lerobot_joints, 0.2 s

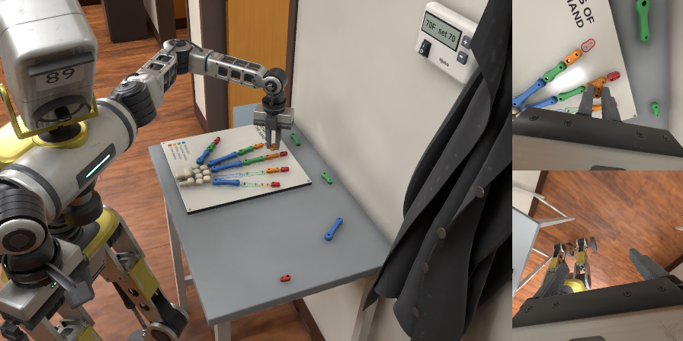R joints 6 112 27 127 -52 100 -135, 264 -305 294, 0 0 -100, 0 -100 0, 110. L joints 103 104 -109 101 -92 82 95, 293 537 60, 3 -4 -100, 99 13 3, 15. Torso joints 414. Base. Camera 668 -577 910, -28 73 -63, 93 37 1
{"right_j1.pos": 5.7, "right_j2.pos": 112.3, "right_j3.pos": 27.2, "right_j4.pos": 127.5, "right_j5.pos": -51.7, "right_j6.pos": 100.1, "right_j7.pos": -134.6, "right_grip.pos": 100, "left_j1.pos": 103.3, "left_j2.pos": 103.6, "left_j3.pos": -109.5, "left_j4.pos": 101.0, "left_j5.pos": -92.0, "left_j6.pos": 82.5, "left_j7.pos": 95.4, "left_grip.pos": 14, "t1.pos": 414.2, "forward.pos": 0.0, "left.pos": 0.0, "turn_left.pos": 0.0}

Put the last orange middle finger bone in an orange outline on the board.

{"right_j1.pos": 5.7, "right_j2.pos": 112.4, "right_j3.pos": 27.3, "right_j4.pos": 127.3, "right_j5.pos": -51.6, "right_j6.pos": 100.1, "right_j7.pos": -134.7, "right_grip.pos": 100, "left_j1.pos": 103.4, "left_j2.pos": 101.0, "left_j3.pos": -110.4, "left_j4.pos": 107.4, "left_j5.pos": -91.8, "left_j6.pos": 83.3, "left_j7.pos": 77.9, "left_grip.pos": 0, "t1.pos": 413.3, "forward.pos": 0.0, "left.pos": 0.0, "turn_left.pos": 0.0}
